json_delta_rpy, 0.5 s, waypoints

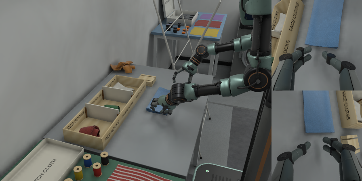R 398 -153 46, 48 41 -78, 86 -6 50, 31, tips 0 -24 146, 12 23 147, -12 23 147. L 427 162 47, 50 -43 -75, -86 -13 -50, 26, tips 0 22 146, 12 -21 146, -12 -21 147. Base. Camera 126 1246 800, 32 -81 -50, -93 -36 -1

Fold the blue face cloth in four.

{"right": {"position": {"x": -33.0, "y": -27.2, "z": 11.2}, "rotation": {"roll": -12.8, "pitch": 6.0, "yaw": 8.9}, "grip": 0.30, "thumb": {"thumb_x": 0.0, "thumb_y": -3.8, "thumb_z": 0.0}, "index": {"index_x": 0.0, "index_y": 3.8, "index_z": 0.0}, "middle": {"middle_x": 0.0, "middle_y": 4.3, "middle_z": 0.0}}, "left": {"position": {"x": -0.6, "y": 4.3, "z": 23.5}, "rotation": {"roll": 1.1, "pitch": 5.2, "yaw": -1.1}, "grip": 0.23, "thumb": {"thumb_x": 0.0, "thumb_y": 1.0, "thumb_z": 0.0}, "index": {"index_x": 0.0, "index_y": -1.7, "index_z": 0.0}, "middle": {"middle_x": 0.0, "middle_y": -0.2, "middle_z": -0.1}}}
